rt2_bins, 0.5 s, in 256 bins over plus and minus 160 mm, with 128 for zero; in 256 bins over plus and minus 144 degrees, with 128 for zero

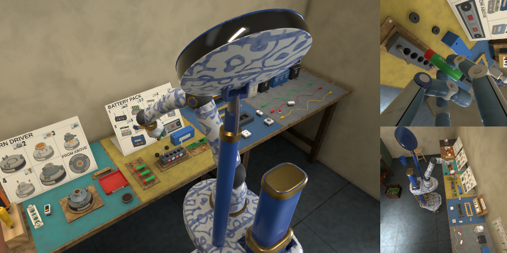R 541 50 189, 36 -45 -82, 22 -81 54, 23, tips 0 28 103, 14 5 151, -14 5 151. Base. Camera -481 571 1138, 64 -45 -62, -57 -82 0

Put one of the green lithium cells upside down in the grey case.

0 96 69 118 102 125 133 240 128 128 128 128 128 128 128 128 128 128 128 128
